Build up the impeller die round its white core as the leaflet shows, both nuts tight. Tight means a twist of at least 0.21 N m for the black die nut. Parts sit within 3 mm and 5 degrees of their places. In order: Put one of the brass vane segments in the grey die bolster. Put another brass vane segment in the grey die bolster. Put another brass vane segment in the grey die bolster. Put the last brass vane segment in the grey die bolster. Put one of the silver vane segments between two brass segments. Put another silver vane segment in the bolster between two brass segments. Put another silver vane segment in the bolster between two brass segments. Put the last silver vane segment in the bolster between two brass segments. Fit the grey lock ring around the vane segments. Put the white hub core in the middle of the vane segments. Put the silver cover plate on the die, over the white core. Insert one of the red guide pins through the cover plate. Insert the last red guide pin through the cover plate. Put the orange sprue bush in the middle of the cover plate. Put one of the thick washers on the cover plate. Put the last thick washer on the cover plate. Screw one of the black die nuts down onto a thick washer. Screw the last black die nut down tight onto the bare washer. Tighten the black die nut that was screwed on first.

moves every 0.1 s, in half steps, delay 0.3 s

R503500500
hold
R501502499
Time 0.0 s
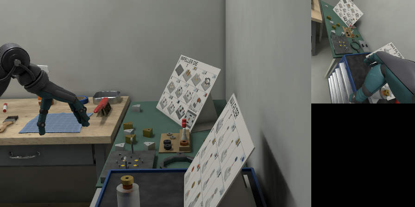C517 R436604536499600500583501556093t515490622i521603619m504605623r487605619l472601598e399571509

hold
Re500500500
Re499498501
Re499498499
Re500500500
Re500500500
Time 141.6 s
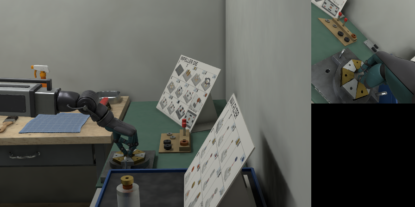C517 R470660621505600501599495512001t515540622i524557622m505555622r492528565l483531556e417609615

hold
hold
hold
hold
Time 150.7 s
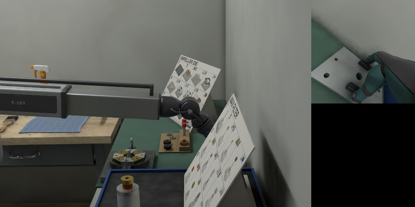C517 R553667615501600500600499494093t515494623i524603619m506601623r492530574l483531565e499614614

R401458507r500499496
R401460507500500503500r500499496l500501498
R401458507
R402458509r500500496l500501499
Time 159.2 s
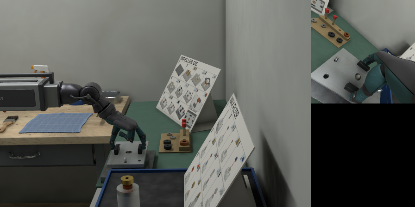C517 R471653621501600501600499494093t514492622i523603619m507603623r492529565l483531557e419602619

Rt500498500m500503500r500501507l500500508
Ri500501500r500501505l500500510
Rt501498499m500502499r499500503l500500505
Rr499501503l500500502
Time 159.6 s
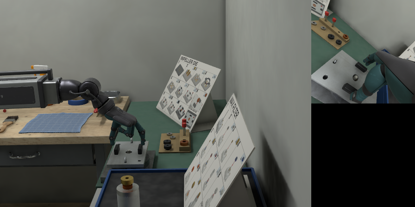C517 R471650621501600501600499494093t514492622i523603619m507603623r492529569l483531560e418600619

Rm500501500r499501503l500501502
R503500503t500499500r500501503
Rr500501503l500501502
Rr500501503l500501502
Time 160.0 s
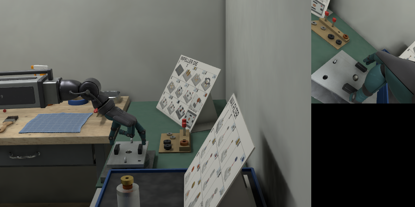C517 R471650621501600501600499494093t515491622i523604619m507605623r491530574l482531566e418600619

R503502500l500501504
hold
R504498504t500503500i500498501m500498500
R512488519500498500500t500506500i500495502m500494500
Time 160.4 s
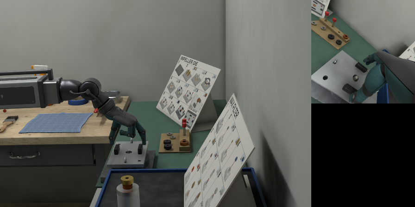C517 R471650621501600501600499494093t515490622i523604619m507605623r491531577l482532568e419600619

R528482537t500509500i500492502m500491500
R544484560499496501500t500510500i500491503m500490500
R557490579499494501500t500510500i500491502m500490500
R562496587500494500500t500511500i500493502m500489500
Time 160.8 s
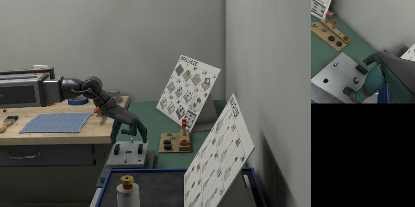C517 R473649624501600501600499495091t515495622i523600620m507601623r491532578l482533570e420600620

R564500592501494499500t500511500i500492501m500489500
R564500592501494499500t500508500i500491500m500489500
R564500589500494500500t500506500i500490500m500489500
R564502589500494500500t500505500i501490500m500489500
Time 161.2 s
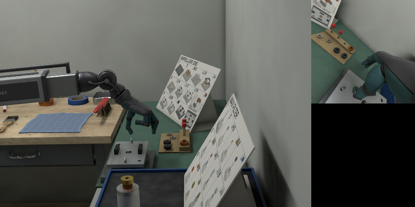C517 R485647641500600500600500499066t515508622i523589623m507587623r491532578l482533570e431597633

R564502589501494499500t500505500i501495500m500495500
R564502589501494499500t500506500i500495500m500497500
R564506589501494499500t500503500i500498500
R564508589500494500500t500506498i499493499m500493498r500499498l501499499
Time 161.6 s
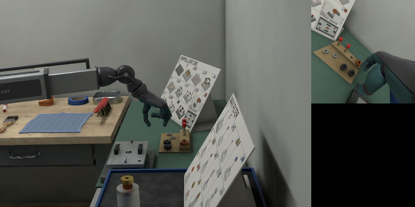C517 R501647663500600500600500504043t515517622i524576623m507573623r491532578l482533570e450597652

R561510589500494500500t500497500i500498500m500499500r500500499l500500501
R560512584501494499500t500499500i500499500l500500501
R555512577501494499500t500500501i500502500
R544508560t501516497i499494499m499494498r500499497l501500499
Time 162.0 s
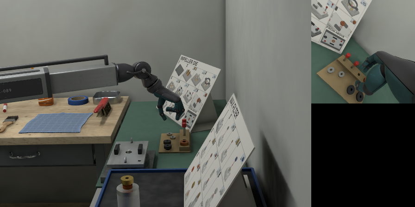C517 R513648680499600499600501508033t515522621i523571623m507569622r491531578l482532570e461598665

R530506540500498497500t500502500i500499500m500501500r500499500l500500501
R514504520t500503499m500500499l500500501
Rt499495502i501503501m500504501r500500501
Rt500497501
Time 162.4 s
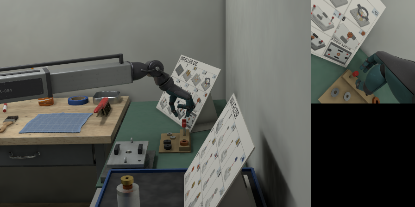C517 R524650696500600499599500511025t516529621i523569622m506568622r491531577l482532570e474600681

hold
Rt500499500r500500499
hold
hold
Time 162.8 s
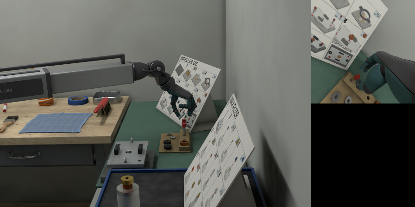C517 R525651697501600499599499511033t515524622i524572623m506572623r491531578l482532571e474600681

R500498497
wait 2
R500502500
R500516500501500501500
R500528500
R501532501
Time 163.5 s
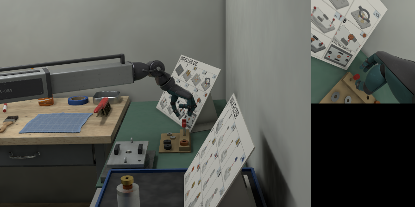C517 R524651696501600499599499511033t515524622i524572623m506572623r491531578l482532571e474600681

R501528501
R500516500
hold
hold
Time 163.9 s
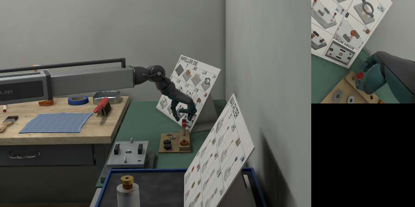C517 R524656697500600500599500511033t515524622i524572623m506572623r491531578l482532571e474604681

hold
Rt500504500i500493500m500496500
Rt500505500i500492500m500495500
Rt500505500i500491499m500495500
Rt500505500i500492499m500495500
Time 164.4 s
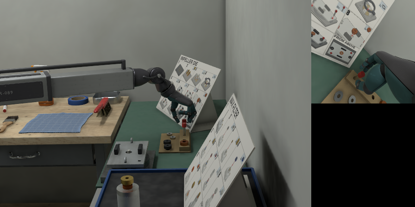C517 R524657697500600500599500511031t515524622i524570623m506571623r491531578l482532571e474606681

Rt500504500m500495500
Rt500504500m500495500
Rt500505500i500496499m500495500
Rt500505500i500495499m500495500
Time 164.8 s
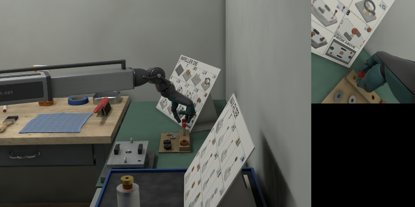C517 R524657697500600500599500511016t515531622i524559622m506564623r491531578l482532571e474606681

Rt499500500i500495499m500499500
Rt500505498i499499500m500497498
Rt501512495i498498499m500494497r500499497l501500498
Rt502514495m500493497r500499496l502499496
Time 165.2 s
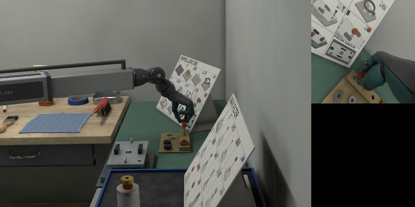C517 R524657697500600500599500511011t515533623i525556622m506561624r491531578l482532571e474606681

R501490499t501512496i499496499r500499496
R500472500t501511496i499495499r500499496l502500496
R499458499r500499496l502500496
R494450494501498501500r500499496l501499496
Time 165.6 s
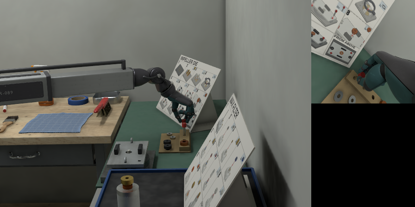C517 R524657696500600500599500511009t516534622i523557622m506561623r492530575l483531567e474606681

R485444484501494501500t500511496r500499496l501499496
R472434471500490500500r500499496l500499496
R457436458500484500500r500499496
R441448445500480500500r500499496l500500498
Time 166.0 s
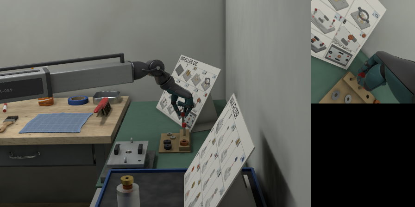C517 R523646695500600501599500514009t516534622i523556621m506561623r492529571l484530562e473596678

R433466437499476501500t501513495m499492496r500500496l500501499
R429480432499474501500t501515494i499495498m499491496
R430492431499474501500i499494498r500500497l500501499
R428498431500474503500r500500497
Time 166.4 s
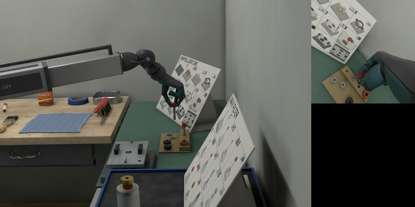C517 R513636686500600500597500525009t515534622i523556621m506561623r492528567l483530558e465588669

R428500431500474503500m500490496
R428500431500474500500
R428502431500474500500
R428502431500474503500
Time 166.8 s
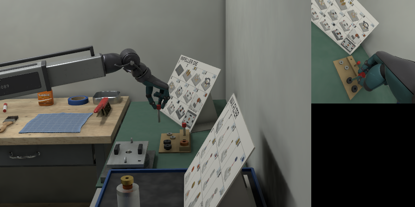C517 R495634669500600500589500546008t515535621i524555621m505560623r492528565l483531556e448586648

R429504430500472503500
R429508430499472501500
R430518434499474501500
R434528438499476504500
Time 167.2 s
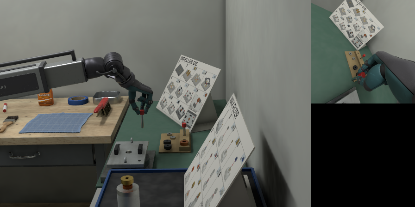C517 R478634654501600500577499563008t515535621i524555621m505561623r492528564l483531556e435587631

R447530448499480504500
R464526463500486503500
R479518478499492501500
R492510491t500511496i499496499m500491496r500501498
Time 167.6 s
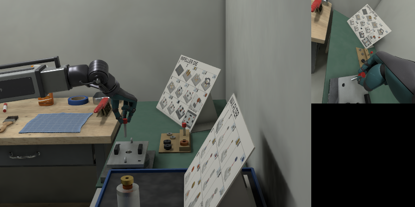C517 R464638641500600500565500576008t515535621i524555621m505561623r492528564l483531556e425590618

Rt500510497i499497499
Rt500509497m500492496
Rm500492497
hold
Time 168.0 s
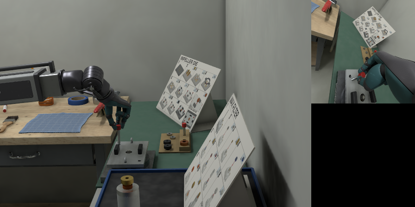C517 R461641638500600500562500578008t515535622i524556621m505561623r492529564l483531556e422592615

hold
R503500503
hold
hold
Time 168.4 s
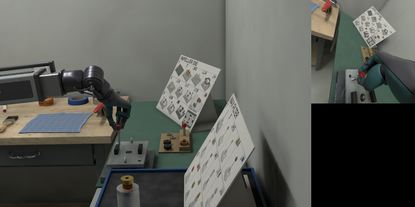C517 R461641638500600500562500578009t515534622i524556621m505560623r492529564l483531556e423592615

hold
R500502508500500497500
R497504517499500496500
R495506518497500494500
R496504515497500494500
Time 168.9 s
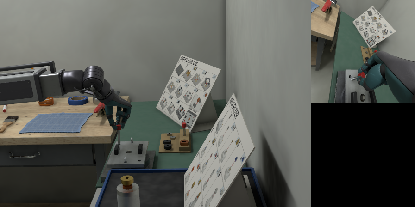C517 R461641638500600500562500578009t515534622i524556621m505560623r492529564l483531556e422593616

R498502510
R501502504501500499500
hold
hold
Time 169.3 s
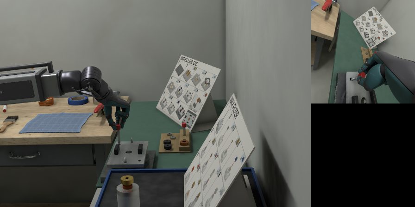C517 R460642642504600498562499578009t515534622i524556621m505560623r492529564l483531556e420593619

hold
R501504501
R501510501t499509497m500492496
R501512501
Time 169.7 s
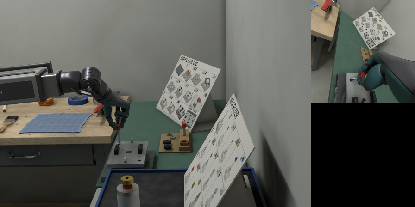C517 R460642642504600499562498578009t515534622i524556621m505560623r492529564l483531556e419594619

R501512501
R501510501
R501510501
R501512501
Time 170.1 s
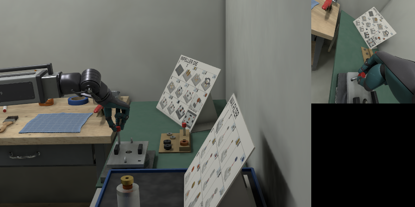C517 R460644642504600499562498578009t515534622i524555621m505560623r492529564l483531556e419595619

R501512501
R501510501
R503512500
R503512500
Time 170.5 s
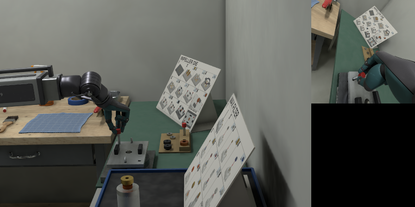C517 R460647642504600499562498578009t515534622i524555621m505561623r492529564l483531556e419598619

R501510501
R501510501497500500500
R501512501
R501512501500500500500
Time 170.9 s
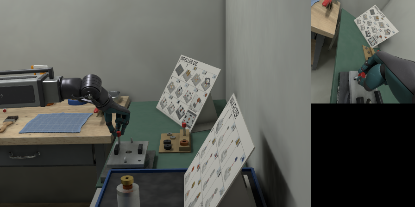C517 R460649642504600499562498578009t515534622i524555621m505560623r492529564l483531556e419599619

R500512500
R501512499
R501512501
R501510501
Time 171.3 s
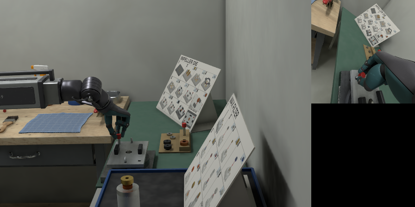C517 R460652642504600498562499578009t515534622i524555621m505560623r492529564l483531556e419601619

R501510501
R503510500
R501510501
R501512501
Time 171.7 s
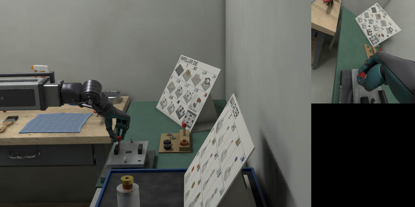C517 R460654642504600498562499578009t515534622i524555621m505560623r492529564l483531556e419603619

R501512501
R501512501
R501510501
R501500501t500510497m500491496
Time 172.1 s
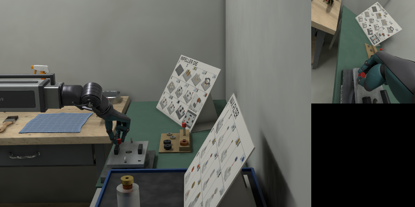C517 R460656642504600498562499578009t515534622i524555621m505560623r492529564l483531556e419605619

Rm500490496
Rt501511497
hold
hold
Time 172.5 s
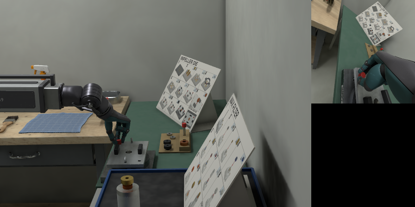C517 R460657642504600498562499578009t514534622i523555621m506561623r492529564l483531556e419605619

hold
Rt500507497i500498499m500493497r500500499
Rt500502499i500499500m500498499r500500499
Rt500499500i500501500m500501500r499500500
Rr499500500
Rt500499500i500501500r500500499
Rt500499500i500501500m500501499r500500499
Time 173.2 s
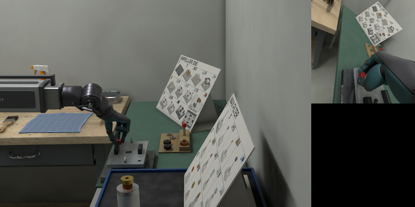C517 R460657642504600498562499578010t514534622i524556621m506562623r492529564l483531556e419605619

Rt500496500i500503501m500503500
Rt500492500i500510501m500507500r500500503l500500502
Rt501488500i500513501m500509500r500501507l500499506
Rt501491500i500510500m500505499r500501505l500499508
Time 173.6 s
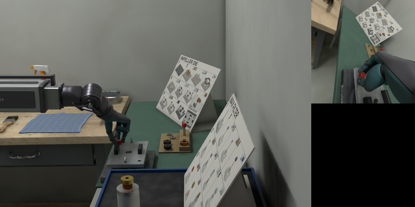C517 R460657642504600498562499578014t514532622i524558622m506564623r492529564l483531556e419605619

Rt501497500i500506500r499502509l500501506
Rt500501500l500501504
Ri500501499m501500500r499501506
Rr500501503l500501506
